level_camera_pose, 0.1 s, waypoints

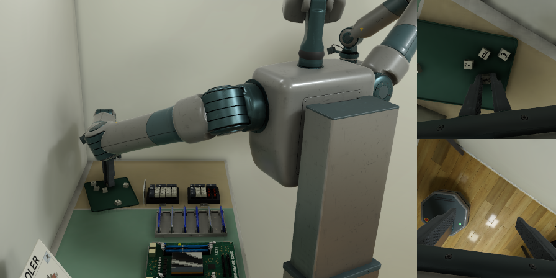R 517 566 1741, 0 100 0, 89 0 46, 128. L -363 868 1663, 1 100 0, -63 0 78, 18. Base. Camera 889, 1 38 93, 100 -2 0
R629642685500600500589500546128 L409717666501600500437500578018 B500500500

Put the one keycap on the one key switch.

L409715666500600500437500578015
